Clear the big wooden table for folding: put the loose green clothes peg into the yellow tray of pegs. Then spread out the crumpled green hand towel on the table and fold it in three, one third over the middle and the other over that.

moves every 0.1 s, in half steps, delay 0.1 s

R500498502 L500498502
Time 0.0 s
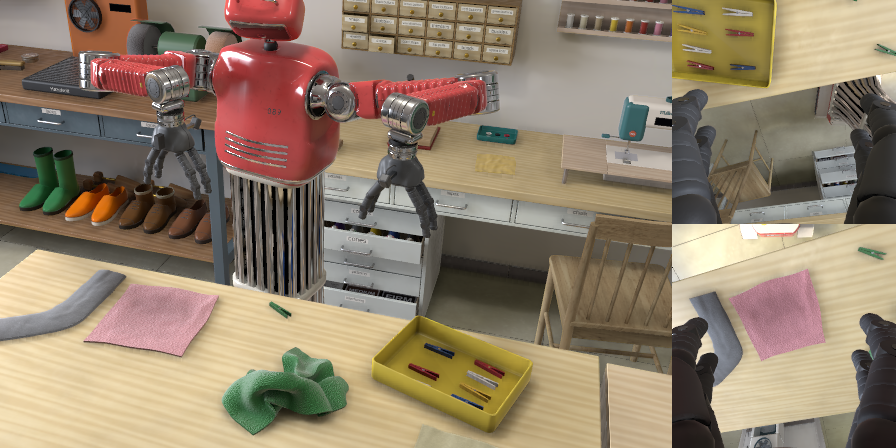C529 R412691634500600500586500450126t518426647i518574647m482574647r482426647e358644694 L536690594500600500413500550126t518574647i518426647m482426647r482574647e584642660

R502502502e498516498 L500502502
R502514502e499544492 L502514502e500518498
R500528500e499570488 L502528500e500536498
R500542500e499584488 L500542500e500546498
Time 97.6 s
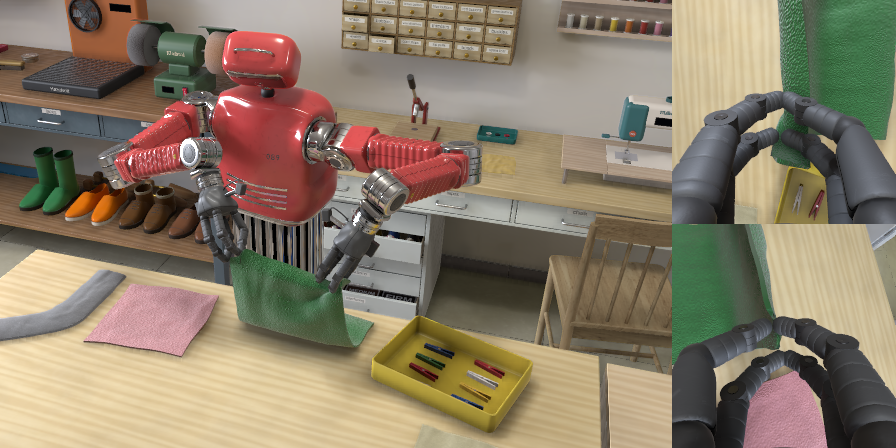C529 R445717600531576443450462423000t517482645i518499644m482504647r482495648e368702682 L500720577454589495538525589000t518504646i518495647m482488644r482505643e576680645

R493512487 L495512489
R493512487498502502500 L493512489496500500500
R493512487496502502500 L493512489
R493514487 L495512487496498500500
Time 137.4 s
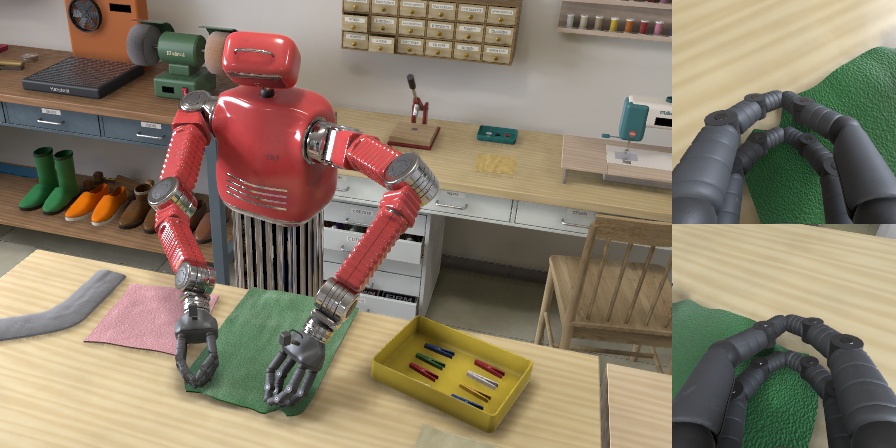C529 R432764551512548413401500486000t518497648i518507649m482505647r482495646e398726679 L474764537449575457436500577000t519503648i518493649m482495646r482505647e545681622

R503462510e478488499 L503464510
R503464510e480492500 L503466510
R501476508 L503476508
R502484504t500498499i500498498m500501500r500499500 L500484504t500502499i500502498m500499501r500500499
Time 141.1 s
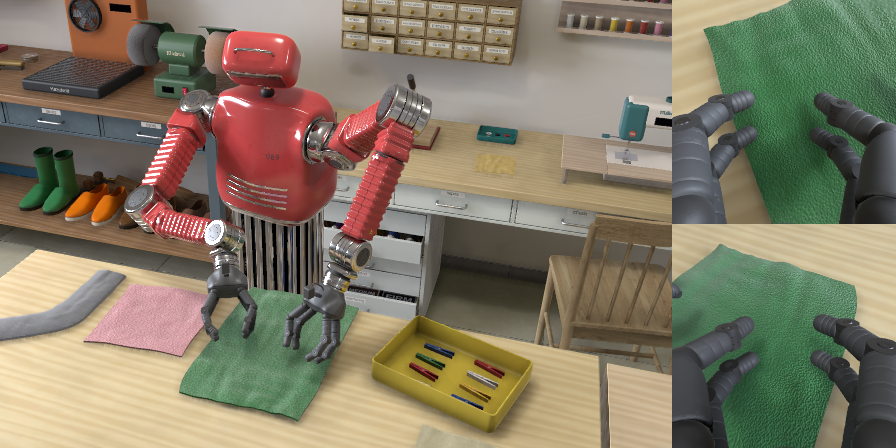C529 R446757583513556418401500485050t518467647i518533647m482533647r482467646e380736688 L487758569458579455426500568051t518533647i518467647m482467647r482533647e540645635

R506510517 L506510517
R504514515 L506514515
R505516513 L507516513
R507518513 L505518513e495510489
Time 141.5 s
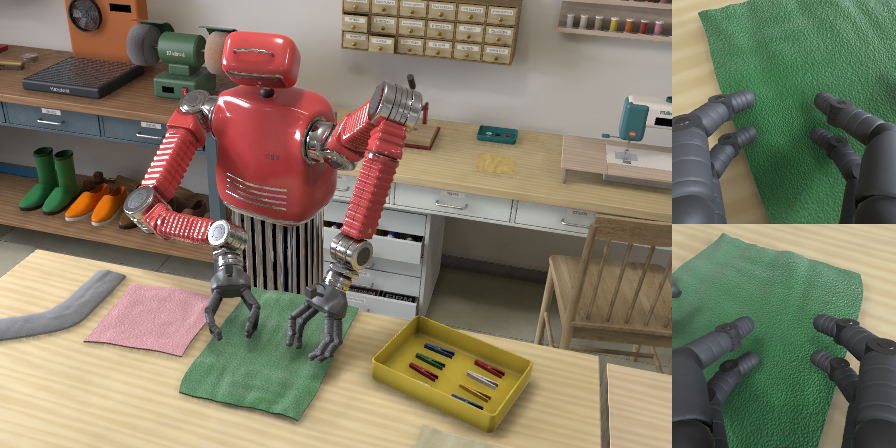C529 R447760586512556418401500485050t518467647i518533647m482533647r482467646e379737689 L488761573459579454426500567051t518533647i518467647m482467647r482533647e535643635

R505516513 L503518512e499510492
R502512516 L502512514e499506494
R502508520 L504508521e498502498
R501502522 L503502525m500501500e498498502
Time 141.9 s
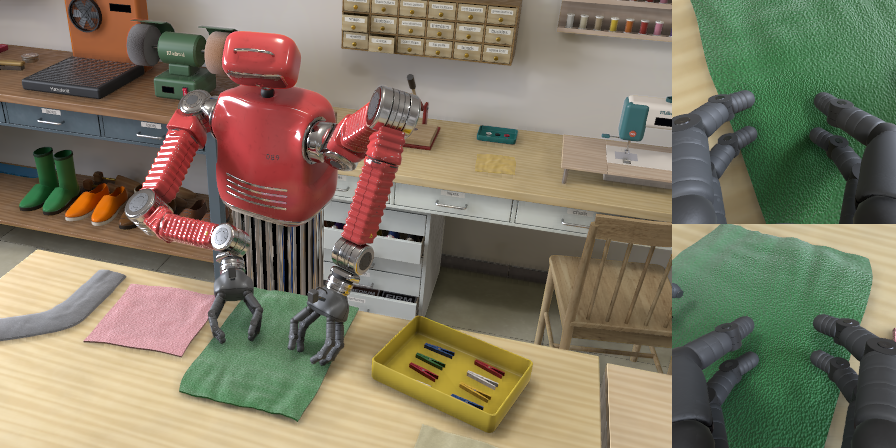C529 R448764589513557418401500485050t518467647i518533647m482533647r482467646e379740691 L489765575459579454426500567051t518533647i518467647m482466647r482533647e534645633

R503500525 L503500525r500499500e500496504
R501500524 L503500525e502496504
R501500524 L503500527e502496504
R501500524 L503500527m500502500r500501500e502496504
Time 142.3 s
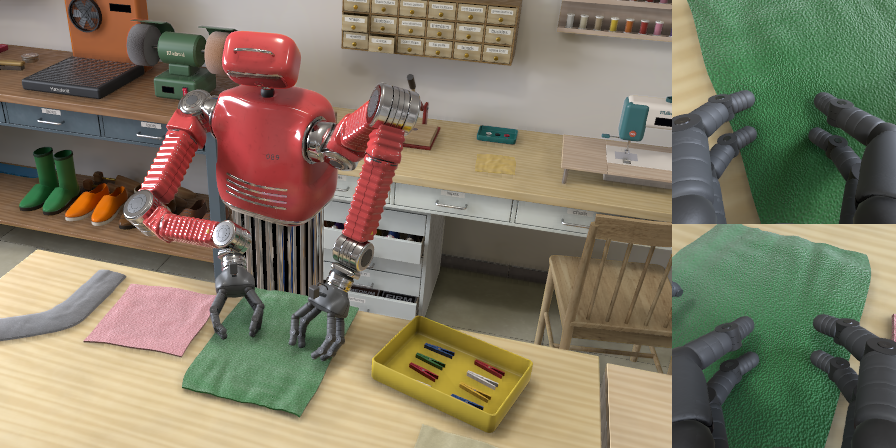C529 R448764594513556418401500485050t518467647i518533647m482533647r482467646e377742692 L490765580459579454426500567051t518533647i518467647m482466647r482532647e534643634

R503500525 L501500524e502498502
R503500525r500499501 L501502524r500502500e500496502
R501500524 L503500527
R501500524 L503500529m500502500
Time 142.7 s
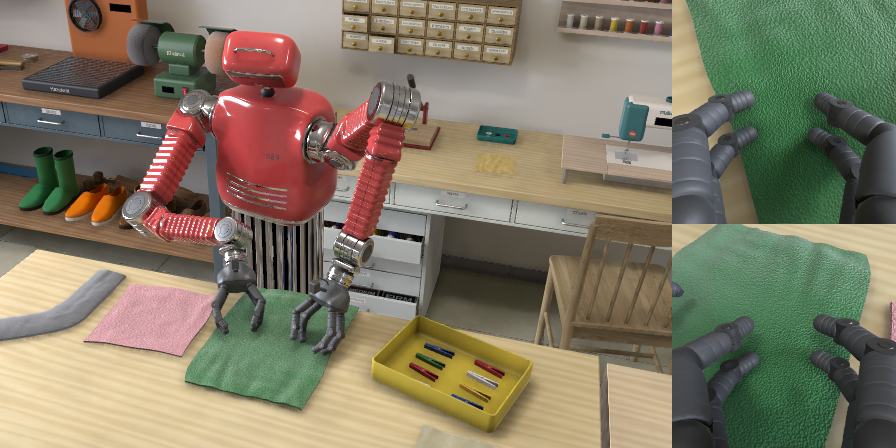C529 R449764599513556418401500485050t518467647i518533647m482533647r482467646e375744694 L490765584459579454426500567051t518533647i518467647m482466647r482532646e534642635

R501500524 L501500524r500502500e504498502
R502500516 L502500516r500502500
Lr500503500
hold
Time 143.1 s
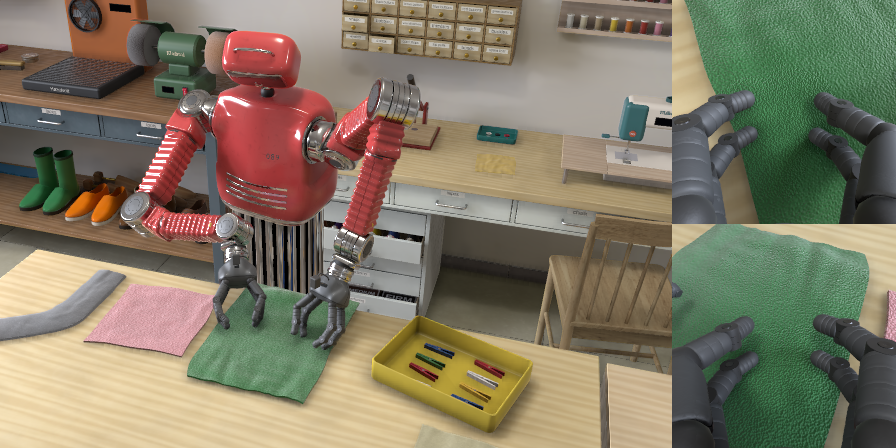C529 R449764603513556418401500485050t518467647i518533647m482533647r482467647e374745696 L490765589459579454426500567051t518533647i518467647m482467647r482533646e534641636

hold
Rr500500499 Lr500502501
hold
R501500508 L501500508r500501501
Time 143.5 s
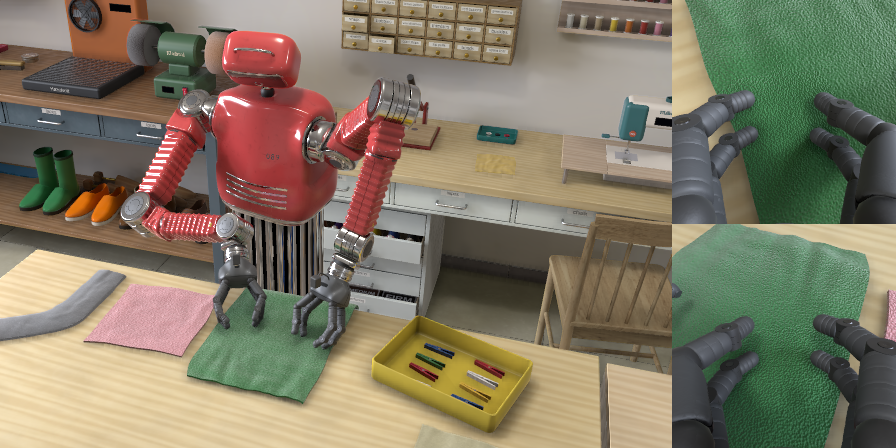C529 R449764603512556418401500485050t518467647i518533647m482533647r482467647e374745696 L490765589459579454426500567051t518533647i518467647m482467647r482534646e534641636

R502500518 L502500518e504500502
R501500524 L501500524e508500503
R501498524 L501500526e510500503
R502492518 L502494518e507496507
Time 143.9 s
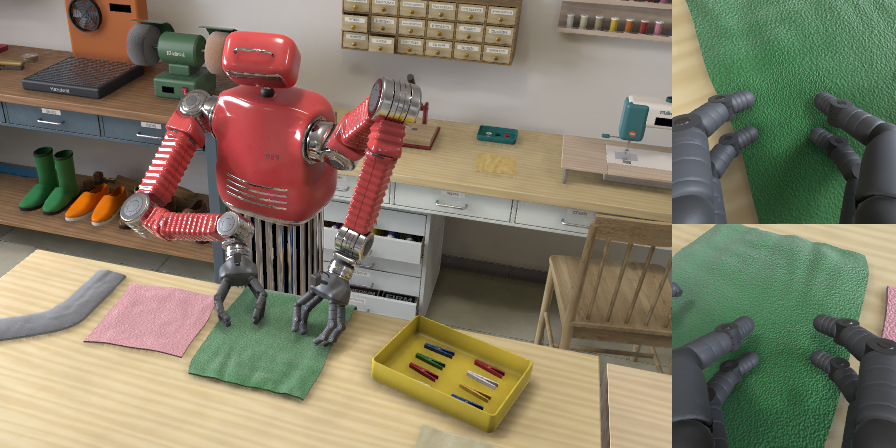C529 R449764606513556418401500485050t518467647i518533647m482533647r482467646e373746697 L490765592459579454426500567051t518533647i518467647m482467647r482533647e535640637

R501484508 L501484510r500501500e507490513
R502476504 L500476504
R502472500 L500474502m500499500r500499500
R500474496e497484490 L500476498
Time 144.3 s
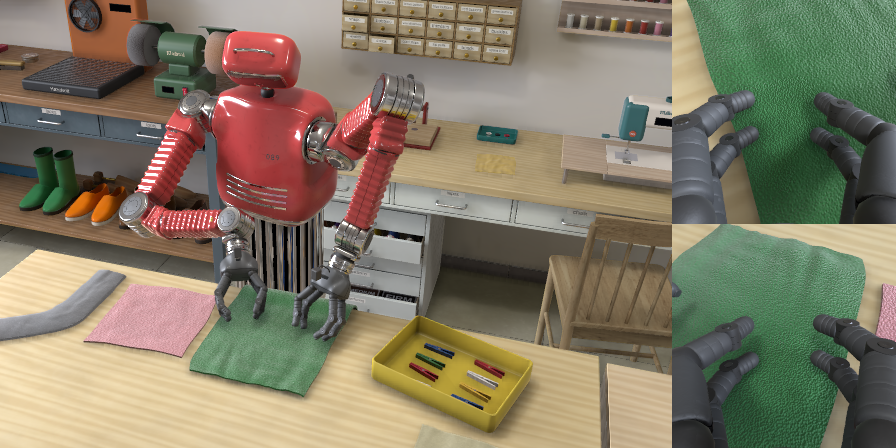C529 R449761608513556418401500485050t518467647i518533647m482533647r482467646e373745696 L490762594459579454426500567051t518533647i518467647m482468647r482534647e537637640

R497478492 L499478492500498500500
R495484487500504500500 L496484485500496500500
R494490483500506500500 L494488483498496502500
R494494479500506500500 L494494481498494502500
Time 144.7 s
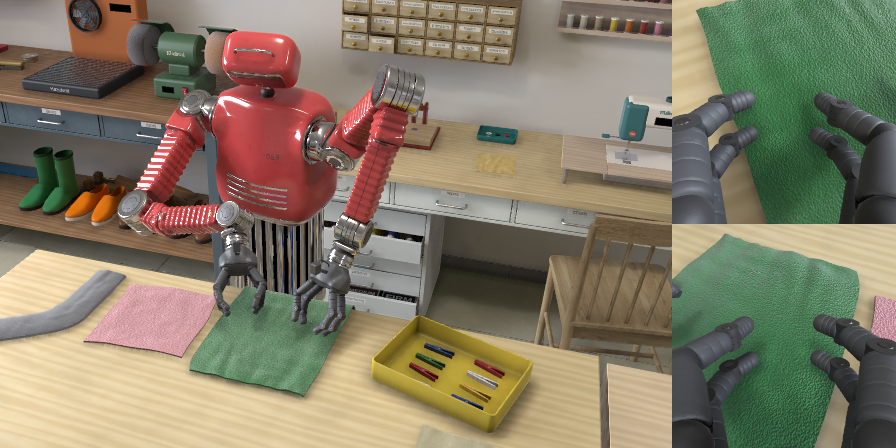C529 R449758607512556418401500486050t518467647i518533647m482533647r482467646e373743695 L490758593460579454425500566051t518533647i518467647m482467647r482533647e536636642

R494496479500506500500 L494496479
R494498479 L493498477500496500500
R494498479498504500500 L494498479500494500500
R494498479500506500500 L494498479498494500500
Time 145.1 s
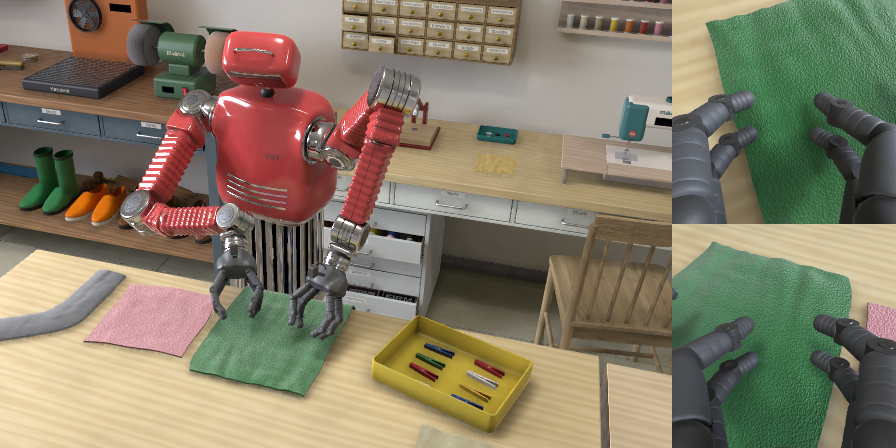C529 R447757602509557418401500490050t518467647i518533647m482533647r482467646e375742693 L488758588461579452423500563051t518533647i518467647m482467647r482533647e534636641

R494498481500506500500e507492491 L494498481498496500500
R494498481500506500500e507490491 L494498481500496502500
R494498479500506500500 L494498479500494502500e499508492
R494498479500506500500 L494498479e497508492
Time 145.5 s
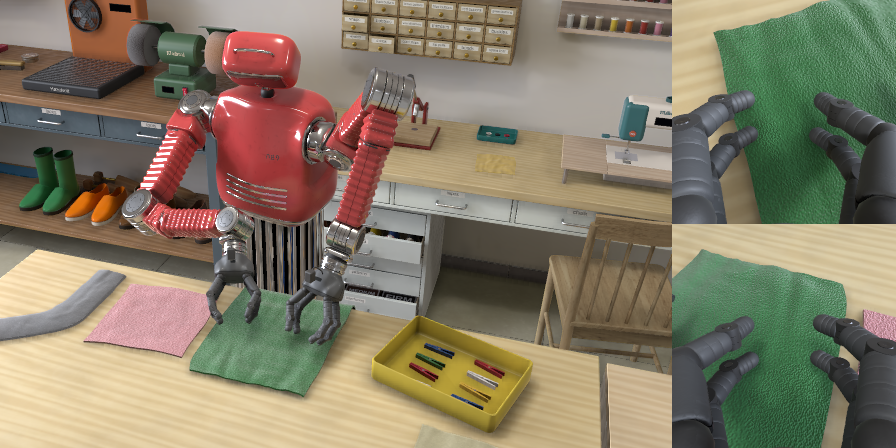C529 R445758597505557418400500495050t518467647i518533647m482533647r482467646e377741691 L487758583462578450420500560051t518533647i518467647m482467647r482533647e531637638

R492498479 L494498479498496500500e493508491
R494496481498504502500 L494496479498494500500e493506491
R494496481498506502500 L492496481e495506491
R494498479500506500500 L494498481500496500500e495508491
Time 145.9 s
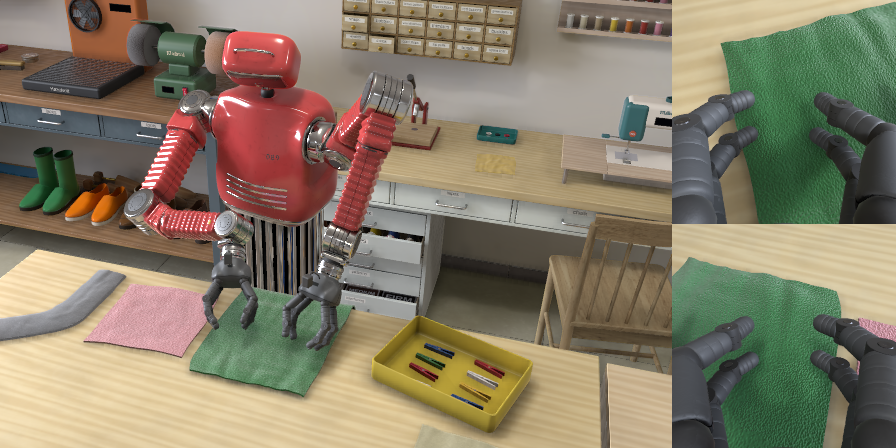C529 R444758592501556417400500498050t518467647i518533647m482533647r482467646e380739690 L485758578464578448418500557051t518533647i518467647m482467647r482533647e530639637

R494500479500506500500 L494500479500494500500e495508491
R494498479500506500500 L494498479498494502500e495508491
R494498481500504500500 L496498479e495508491
R494498481500504500500 L498498480500498502500e495508491
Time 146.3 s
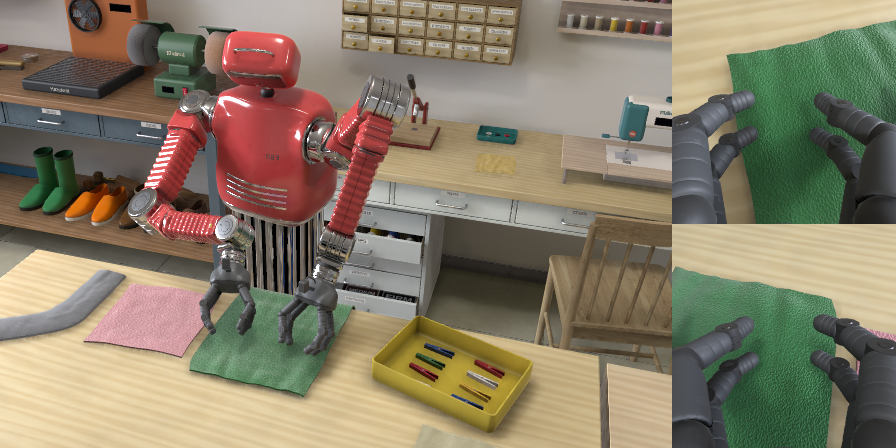C529 R442758587498556417400500503050t518467647i518533647m482533647r482467646e382738688 L484759573466577446416500554051t518533647i518467647m482467647r482533647e529640635

R492498479500506500500 L496498479500496502500
R494496479500506500500 L498498486
R496496481500506500500
R495496487
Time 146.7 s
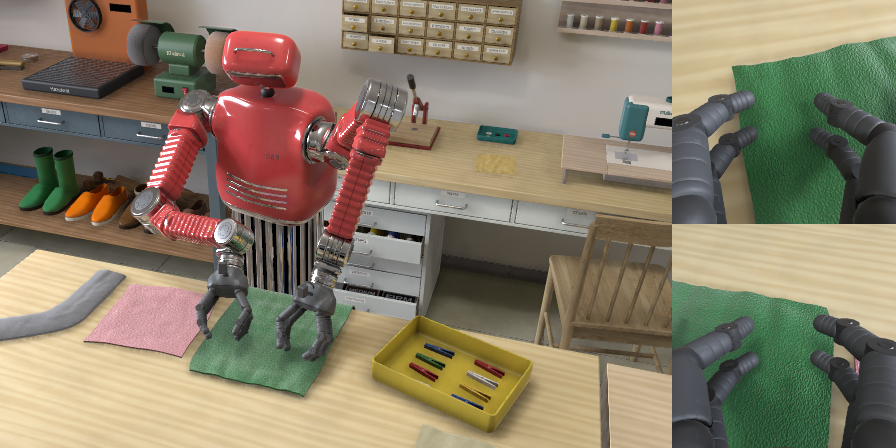C529 R441758583495557418400500506050t518467647i518533647m482533647r482467646e384737687 L483759569466577446415499552051t518533647i518467647m482467647r482533647e527641634

hold
hold
hold
hold
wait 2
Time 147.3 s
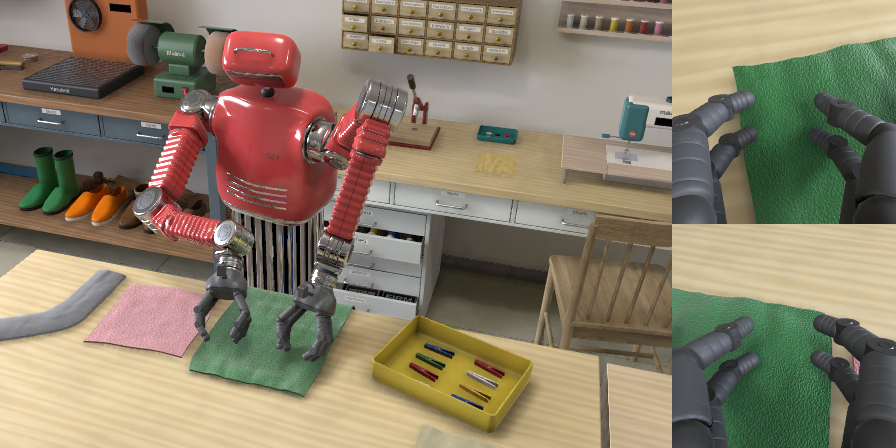C529 R440758581494557418400500508050t518467647i518533647m482533647r482467646e386736686 L483759569466577446415499552051t518533647i518467647m482467647r482533647e527641634

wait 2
L502494500500500502500
L502492500
L504490500502500502500
L508488503504502504500
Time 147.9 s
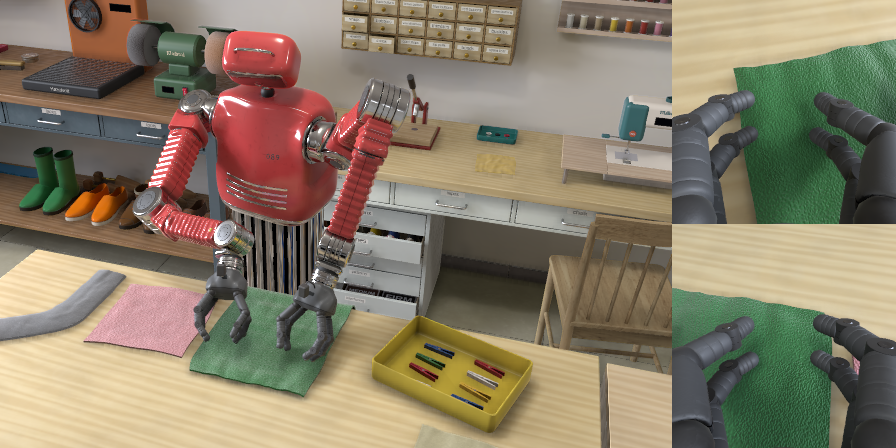C529 R440758581494557418400500508050t518467647i518533647m482533647r482467646e386737686 L483758569465577446415498552051t518533647i518467647m482467647r482533647e529641634

L510484501503502506500
L514480502503502508500e543504515
L514478504503504508500e548506518
L516478504505504509500e556510519
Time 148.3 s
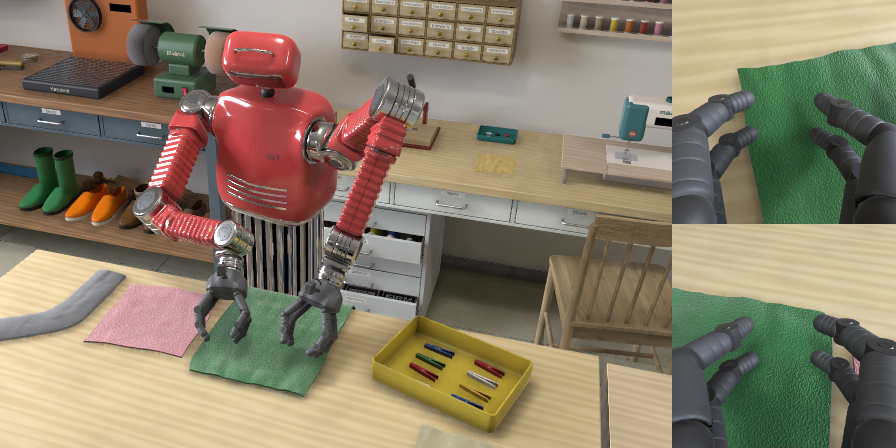C529 R440758581494557418400500508050t518467647i518533647m482533647r482467646e386737686 L486755569461576449416493553050t518533647i518467647m482467647r482533647e536642636

L520478504505504509500e562514521
L523478507505506509500e568520524
L523480509507506509500
L523484509507506509500
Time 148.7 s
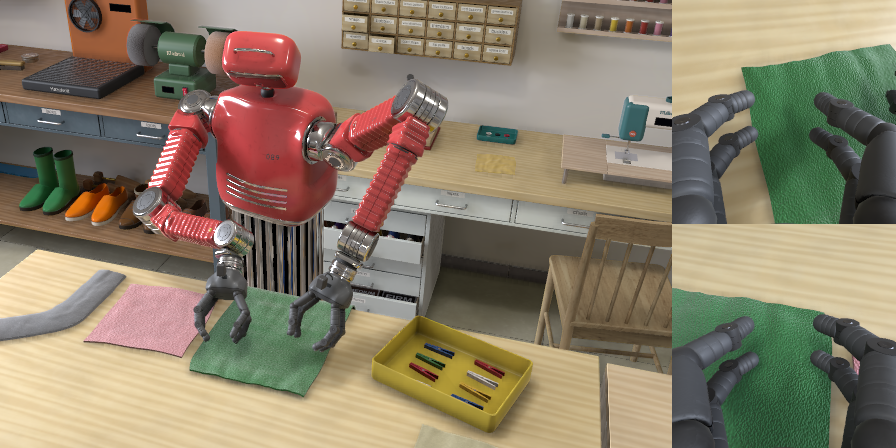C529 R440758581494557418400500508050t518467647i518533647m482533647r482467646e386737686 L490751570454575453419485556050t518533647i518467647m482467647r482533647e549644641

L525488511505506507500e571542528
L527492511506506505500e569548528
L525496511506506505500e567558526
L523502509504506502500e564568523
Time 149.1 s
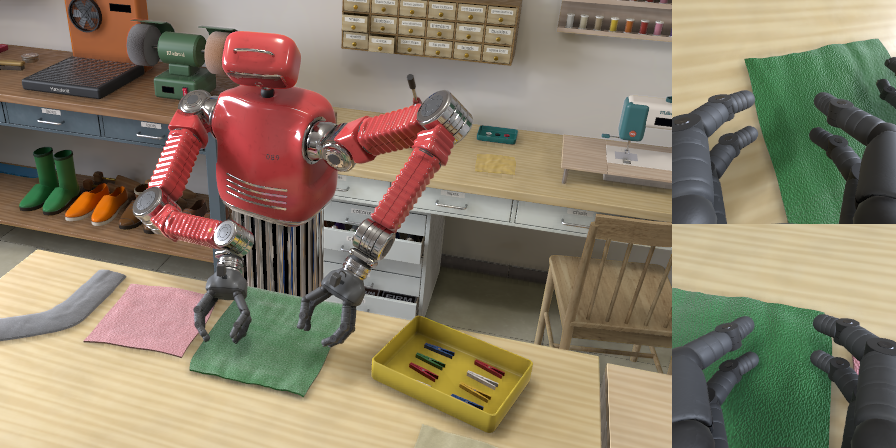C529 R440758581494557418400500508050t518467647i518533647m482533647r482467646e386737686 L495749573448575459422478559050t518533647i518467647m482467647r482533647e569656648

L522508505504504500500e558574521
R500498500 L518510502504504498500e550580518
L512514499e541586513
L508518497500500496500e531590508
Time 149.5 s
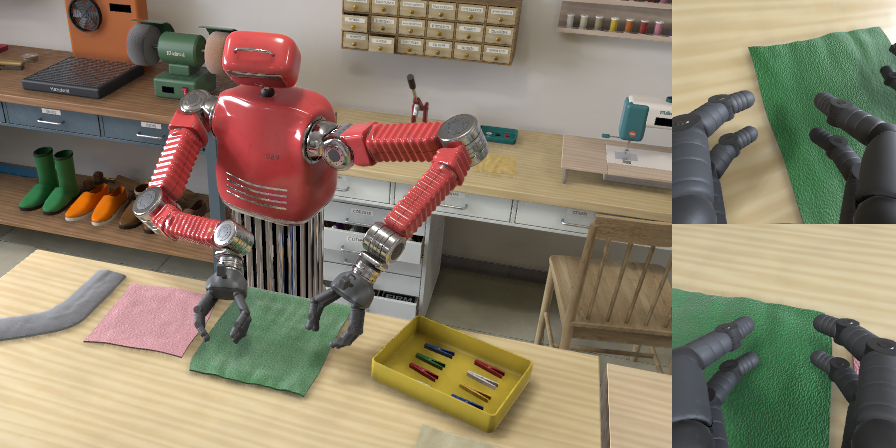C529 R440758581494557418400500508050t518467647i518533647m482533647r482467646e386737686 L499752573447576463424477561050t518533647i518467647m482467647r482533647e580674652

L503518490501500494500e522590503
L497518488499498494500e511592495
Re500500502 L490518483499496494500e503592492
Re500498502 L484514478497496494500e492590485
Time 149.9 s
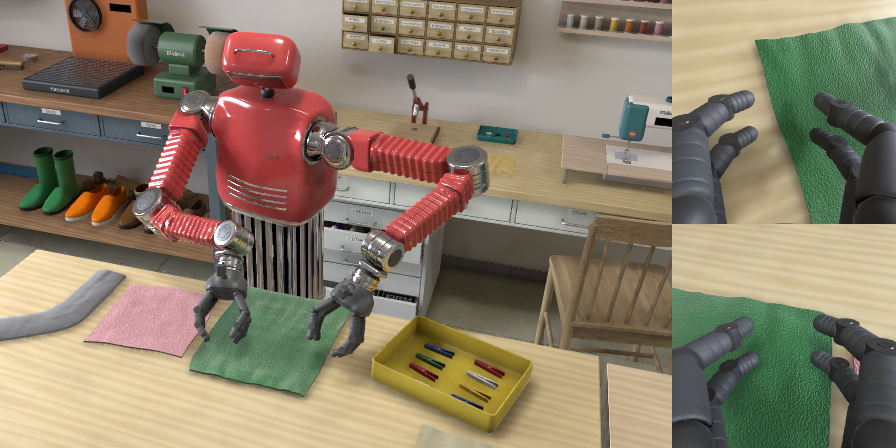C529 R440758581494557418400500508050t518467647i518533647m482533647r482467646e386737686 L499756571450578462423480560050t518533647i518467647m482467647r482533647e583688652

L481512476495494491500e484588482
L473504471493492491500e474582477
L471502471495492491500e469572474
L469494470493490493500e463564472
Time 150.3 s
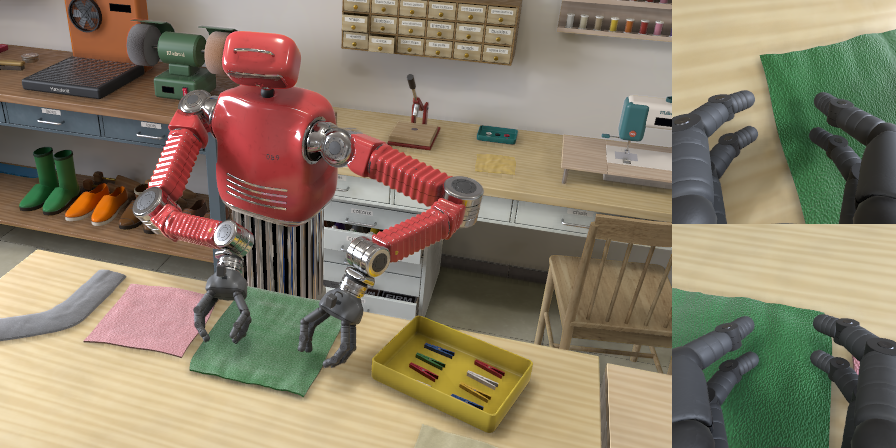C529 R440758581494557418400500508050t518467647i518533647m482533647r482467646e386737686 L495758565457579457419487557050t518533647i518467647m482467647r482533647e579707648

L467490470493490493500
L465486472493488495500
L465482474493488495500
L469480476493490495500
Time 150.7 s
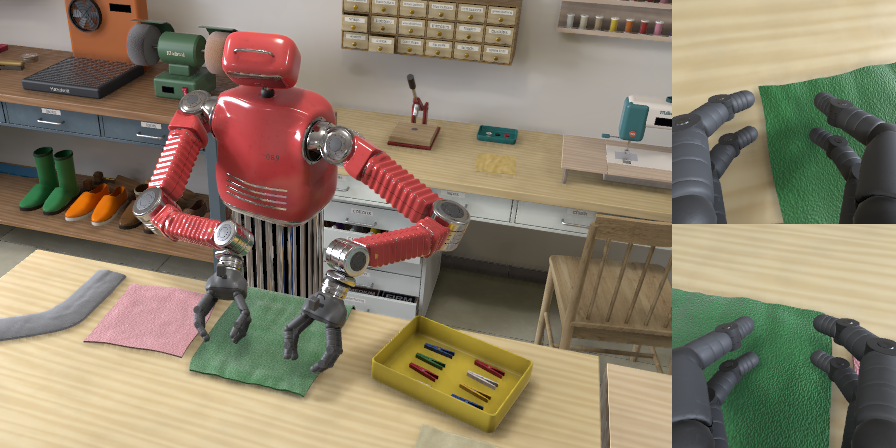C529 R440758581494557418400500508050t518467647i518533647m482533647r482467646e386737686 L486756557465579449414494550050t518533647i518467647m482467647r482533647e568722640

L470476478492490497500
L472476483492490497500e460528479
L476478485492492497500e464526484
L479480490494492499500
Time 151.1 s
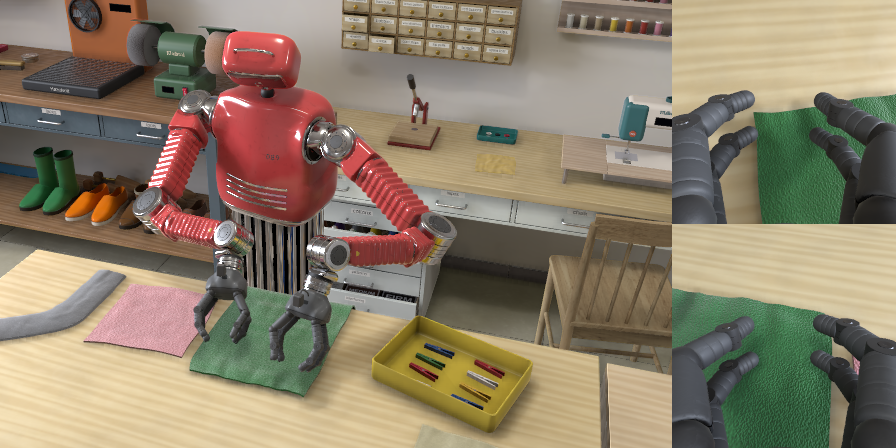C529 R440758581494557418400500508050t518467647i518533647m482533647r482467646e386736686 L480752553471577443410498544050t518533647i518467647m482467647r482533647e560727636

L485482492496494500500
L489486495498496500500
L492490497498498500500
hold
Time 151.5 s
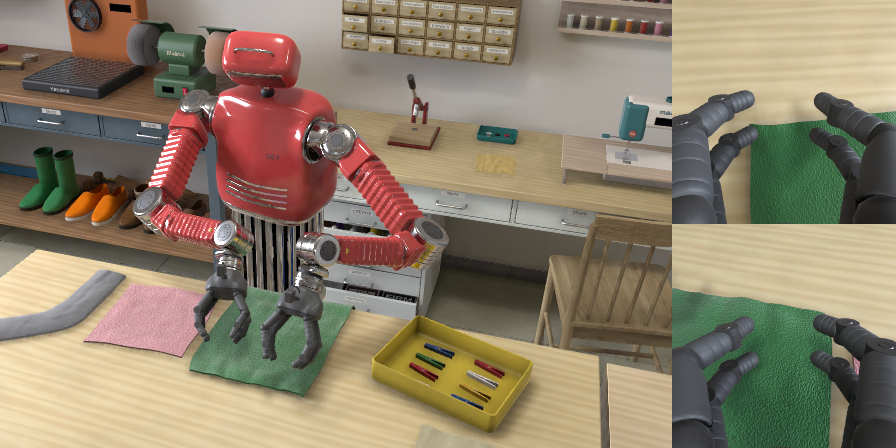C529 R440758581494557418400500508050t518467647i518533647m482533647r482467646e386737686 L478749551473576441409499541050t518533647i518467647m482467647r482533647e556728634

hold
R499498488498502500500 L502510500
R495498469498504500500 L502524500
R495500455500506500500 L500536502
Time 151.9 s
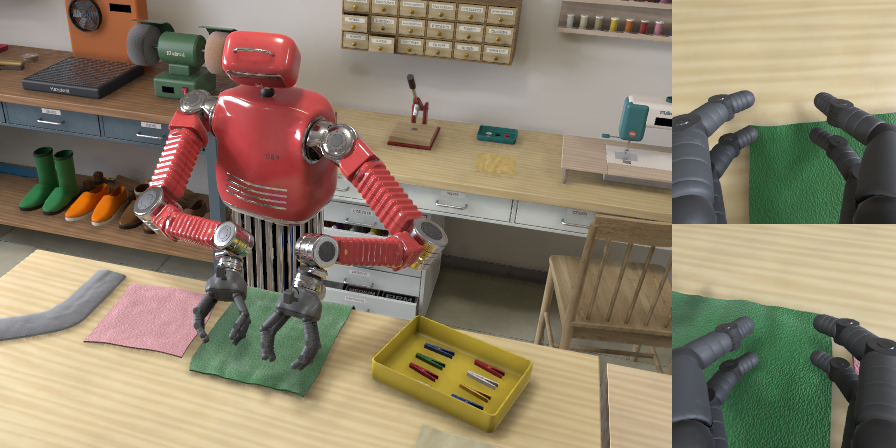C529 R440758579493556418400500509050t518467647i518533647m482533647r482467646e386736686 L478751551473576440409500541050t518533647i518467647m482467647r482533647e556729634

R494500451500508500500 L500540502
R493504453498508500500e538476482 L502540502
R493508459498508500500e534478486 L502532500498498500500
R495514473 L500524502
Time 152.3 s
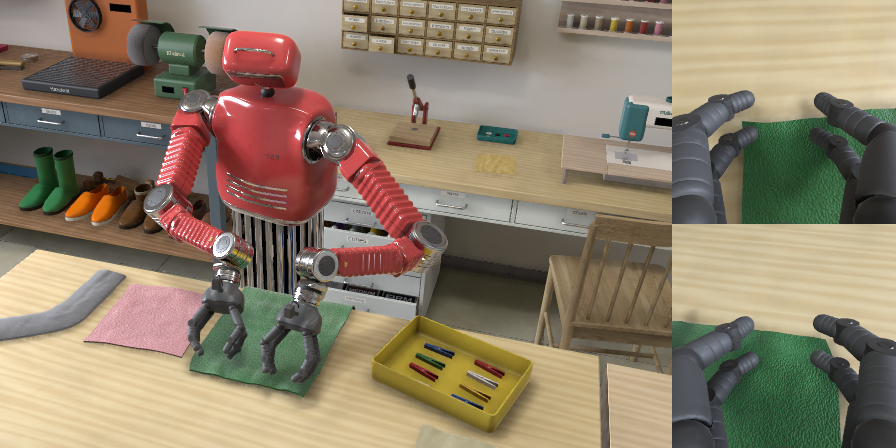C529 R438759569488556418401500514050t518467647i518533647m482533647r482467646e394732683 L478760551473575440409500541050t518533647i518467647m482467647r482533647e556732636

R499518488 L500520502
R498518498 L502518502
R502518502 L502516502
R502510502
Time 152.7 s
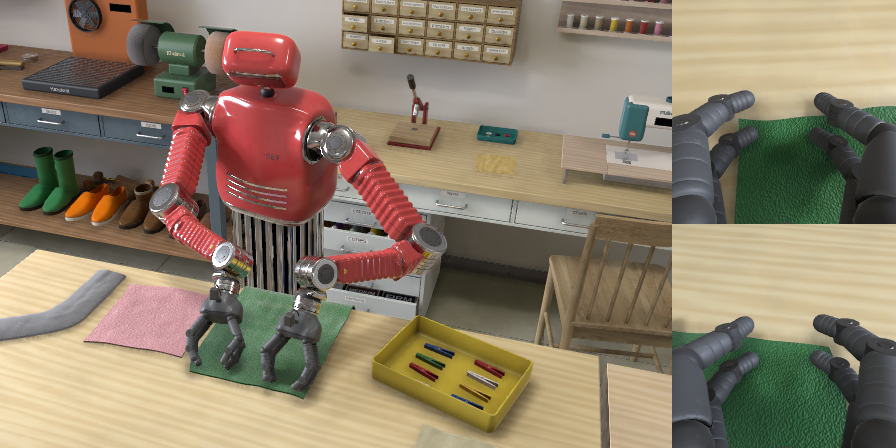C529 R437764566487556418401500516050t518467647i518533647m482533647r482467646e398731682 L478765551473575440409500540050t518533647i518467647m482467647r482533647e556734637

hold
Rr500500501 L500504502
Lr500500499
R500502500t500502500i500498500m500498500r500501501 Lt500498500i500502500m500502500r500498500
R500504500t500505500i500495500m500495500r500504500 L496504502t500495500i500505500m500505500r500495500
Rt500505500i500495500r500505500 L492504503i500505500
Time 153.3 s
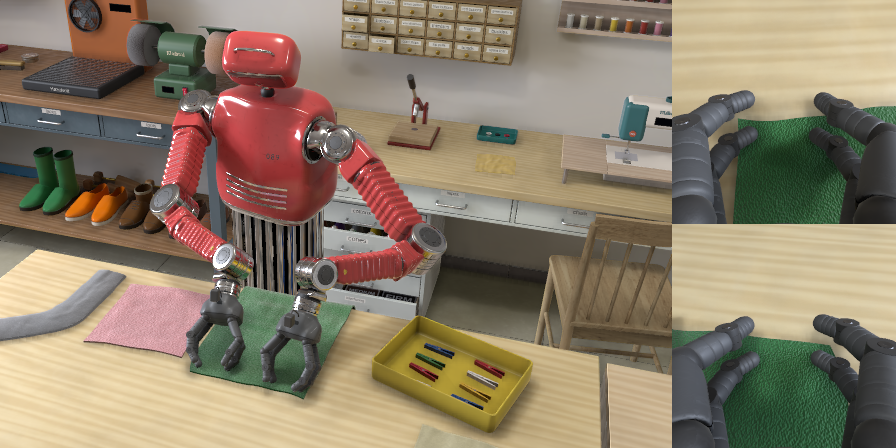C529 R437764566487556418401500515048t518468647i518532647m482533647r482468647e398732682 L478765551473575439408500540048t518532647i518468647m482467647r482533647e556734637

Rt500505500i500494500m500495500r500505500 L489504505t500495500i500505500m500505500r500495500
Rt500505500i500494500m500495500r500505500 L489504505t500495500i500506500m500505500r500495500
Rt500505500i500494500m500495500r500505500 L489504505t500495500i500506500m500505500r500495500
Rt500505500i500494500m500495500r500506500 L489504505t500495500i500506500m500505500r500496500
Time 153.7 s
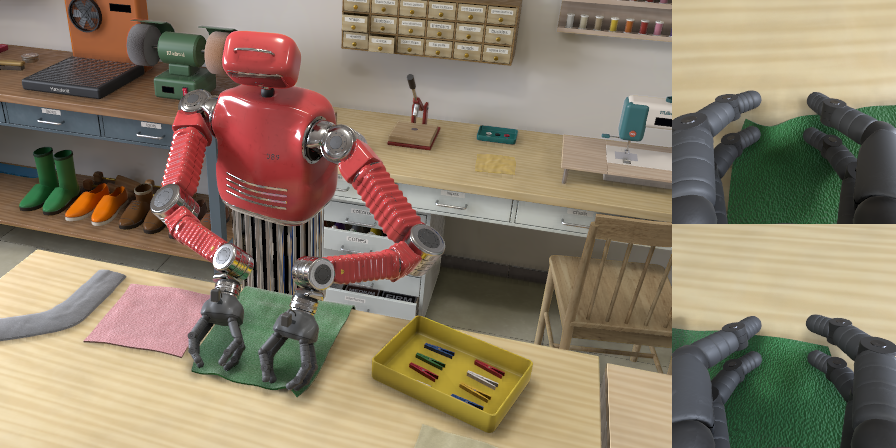C529 R437764566488555418401501515036t518474647i518526647m482530647r482470647e398732682 L476765552474575439408500540037t518526647i518473647m482470647r482526646e555735637

Rt500505500i500494500m500495500 L487504505t500495500i500506500m500505500r500496500
Rt500505500i500494500m500495500r500506500 L487504505t500495500i500506500m500505500r500496500
Rt500505500i500494500m500494500r500507500 L487504505t500495500i500506500m500505500r500496500
Rt500505500i500494500m500494500r500507499 L487504505t500495500i500506500m500506500r500496500
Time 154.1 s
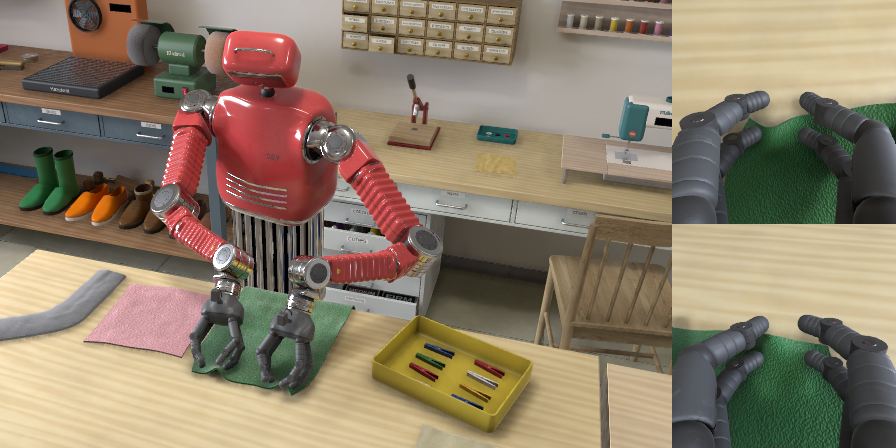C529 R438764566488555418401501515023t518481647i518519647m482527647r482472647e398732682 L474765552474575439408501540023t518520647i518481647m482471647r482522646e554736636

Rt500505500i500494500m500494500r500508499 L487504505t500495500i500506500m500501500r500496500
Rt500505500i500494500m500493500r500503499 L487504505t500495500i500506500r500495500
Rt500505500i500494500m500493499 L487504505t500495500i500506500r500495500
Rt500505500i500494500m500492499 L487504505t500495500i500506499m500501499r500495500
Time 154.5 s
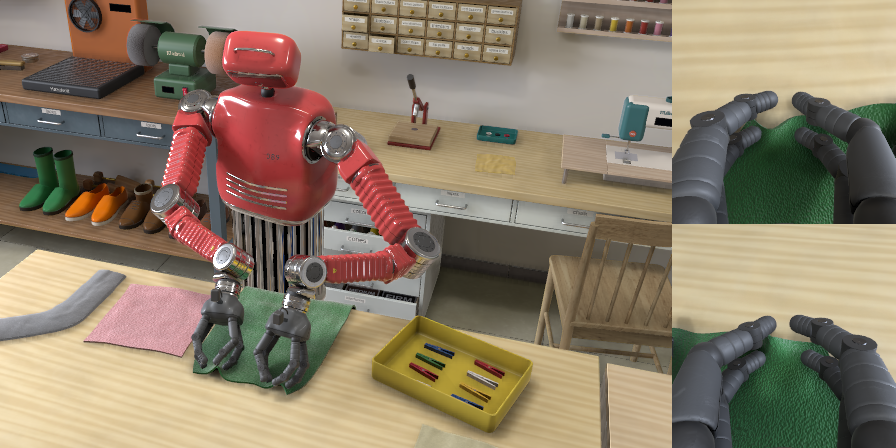C529 R438764566488556418401501515007t518488647i518511647m482523648r482473648e398732682 L471765553474575439408501540008t518512647i518488647m482470647r482517646e552737636

Rt500505500i500494499m500492499r500502499 L487504505t500495500i500506499r500495500
Rt500505500i500494499 L487504505t500495500i500505500m500501500r500495500
Rt500505500i500494500m500493500 L487504505t500495500i500505500m500500501r500495500
Rt500506499m500493499r500501499 L489504505t500495500i500505500m500500501r500495500
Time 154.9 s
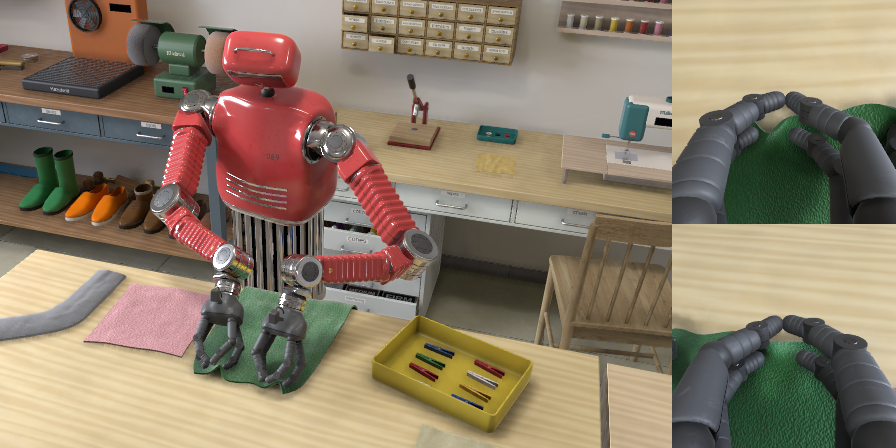C529 R437764566487555418401501515000t518493647i518506647m482518647r482473647e398732682 L469765554474575439408501540000t518507647i518493647m482468647r482511646e550738635

Rt500507499i500494499m500492499r500501500 L492504503t500494499i500506499m500501500r500495500
Rt500507497i500490495m500491496r500508498 Lt500494499m500501499r500495500
Rt500515491i500477487m500478490r500522493 Lm500501499r500495500
Rt500525485i500464476m500466481r500536485 Li500507498m500501500r500495500
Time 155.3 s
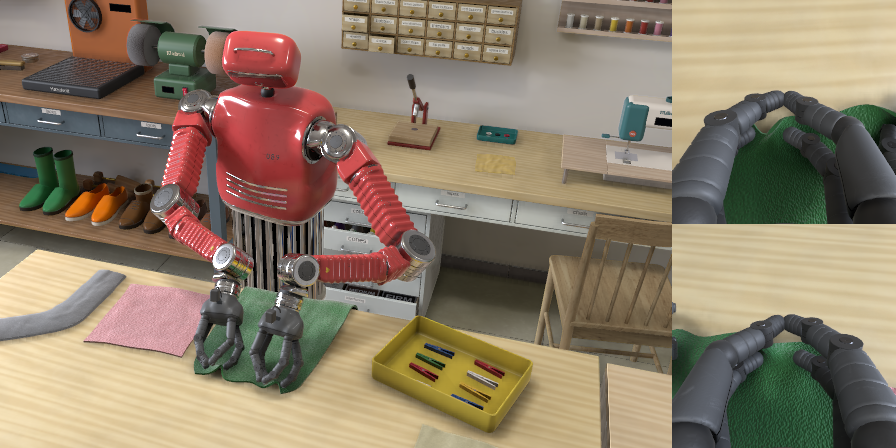C529 R437764566487555418401500516000t518495648i518506649m482516647r482472647e398732682 L468765554474575439408501540000t519505648i518493649m482464647r482507647e550738635

Rt500530480i500458467m500462475r500541479 Lm500501500r500494500
Ri500458468m500473482r500532484 L500504500502500500500t500489495i500515493m500511499r500490495
Rr500531484 Lt500479489i500529483m500527494r500477486
Lt500470480i500541470m500540485r500466474
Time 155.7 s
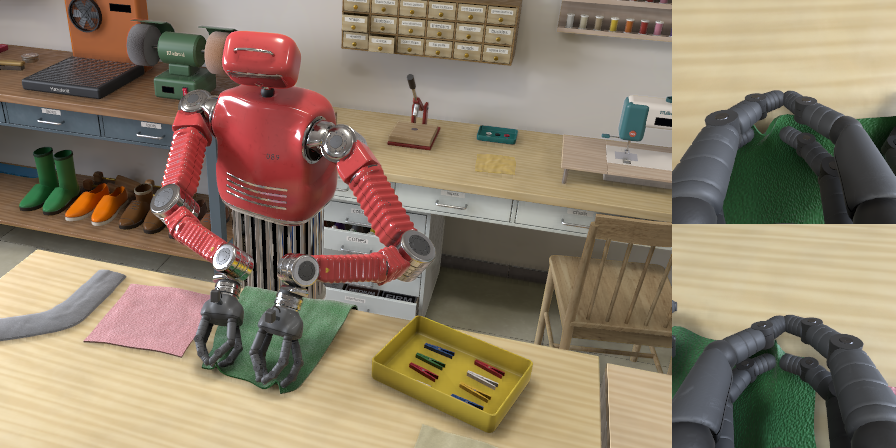C529 R437765566488556418401501515000t518496647i518505648m482502641r482485643e399732682 L468765554474575440408500540000t519504648i518494649m482468646r482500645e549738635

Rm500473482 Lt500468478i500545466m500537484r500469475
Lm500531486r500471477
hold
hold
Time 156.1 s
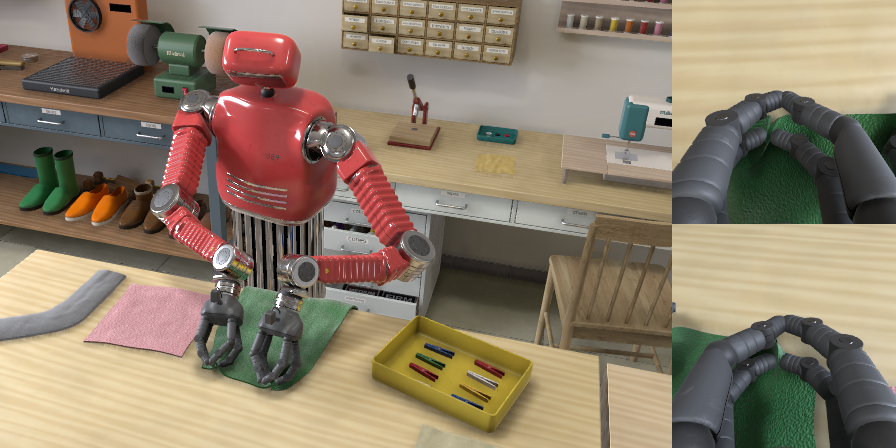C529 R437765566488556418401501515000t518496647i518505648m482502642r482485643e398732682 L468765554474575440409500540000t519503647i518494648m482477644r482495642e549738635

hold
Rr500531483
hold
hold
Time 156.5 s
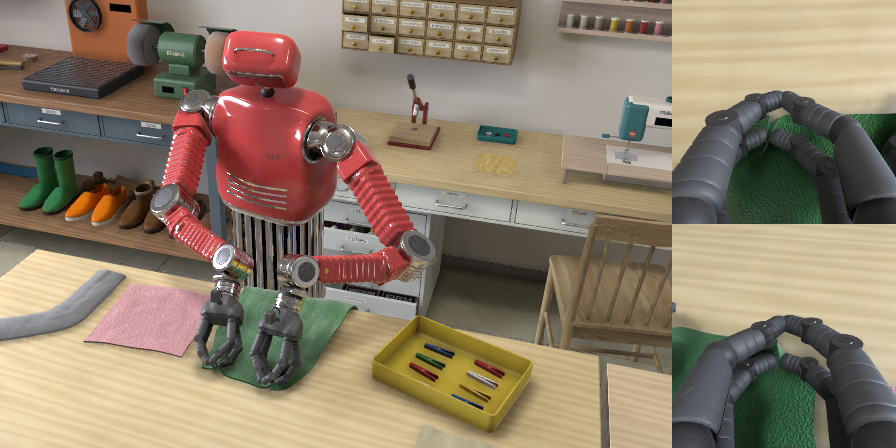C529 R437765566488556418401501515000t518496647i518505648m482502642r482485643e398732682 L468765554474575440409500540000t519503647i518494648m482477644r482495642e549738635

hold
hold
hold
hold
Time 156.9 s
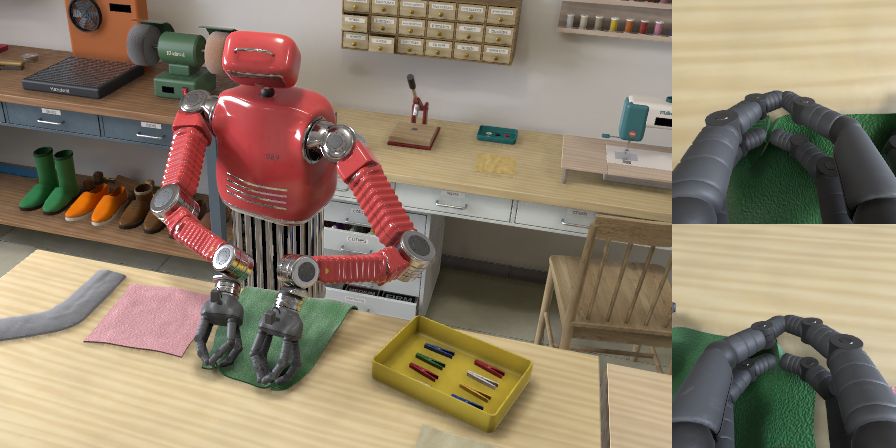C529 R437765566488556418401501515000t518496647i518505648m482502642r482485643e398732682 L468765554474575440409500540000t519503647i518494648m482477644r482495642e549738635

hold
hold
hold
hold
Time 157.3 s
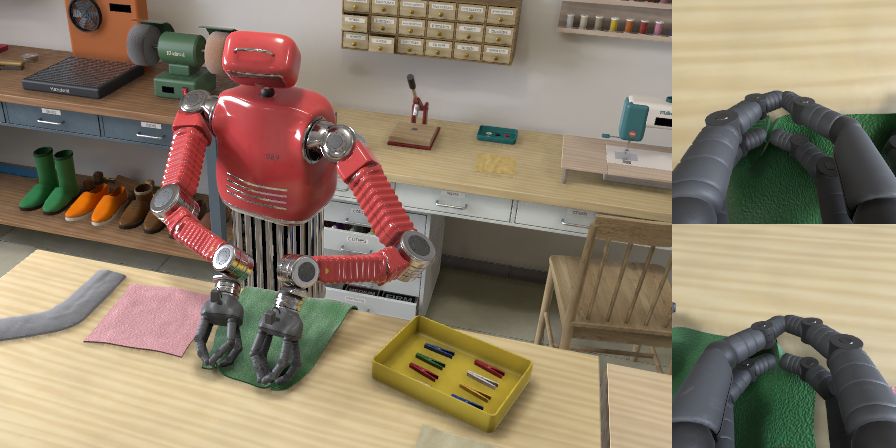C529 R437765566488556418401501515000t518496647i518505648m482502642r482485643e398732682 L468765554474575440409500540000t519503647i518494648m482477644r482495642e549738635

hold
hold
R493494489498492502500 L497494488500502500500
R489488475494482501500 L493488475500504500500
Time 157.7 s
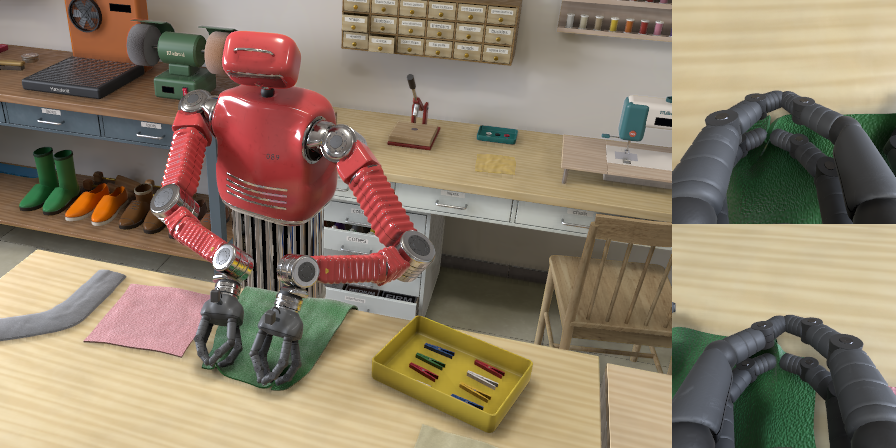C529 R437765566488556418401501515000t518496647i518505648m482502642r482485643e398732682 L468765554474575440409500540000t519503647i518494648m482477644r482495642e549738635

R486482464494472501500 L490482465500504502500r500472477
R488474462492468501500 L490474463500506502500
R496462479494476501500 L499462478500506500500
R506454503498486500500e472478495 L506456503500508500500e509476491
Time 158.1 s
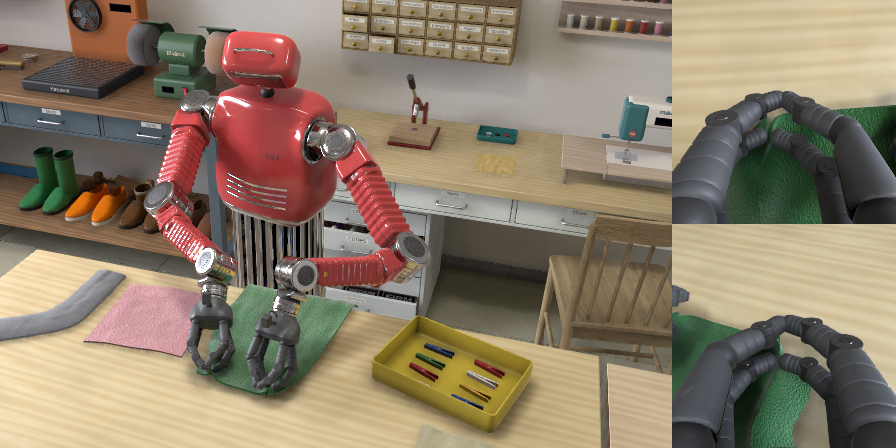C529 R435762559502552415400500497000t518496647i518505648m482502642r482485644e394729681 L466762547471576441410500543000t519503647i518494648m482477644r482495642e545737632

R514448522502492500500 L514450522500508500500
R514448532504496500500 L518448532500508500500
R520452539506500501500 L518452540500508500500
R519458542506502501500 L521460545500506500500
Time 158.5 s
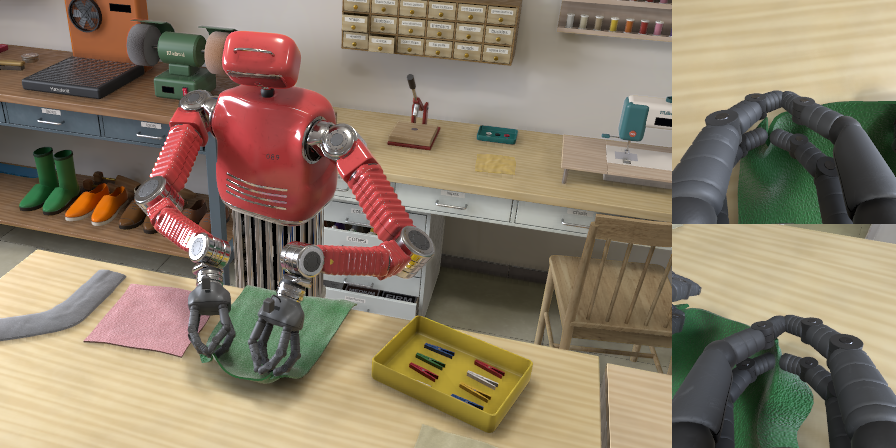C529 R438751563508553416401500490000t518496647i518505648m482502641r482485644e387725681 L469751551468576443413500549000t519503647i518494648m482477644r482495642e551731632

R523468549506500501500e482496502 L523468549500506500500
R522474553506500501500e479498504 L524474555500508500500
R524480555e486502502 L522480557500508500500
R524484555504500500500 L524484557502506500500
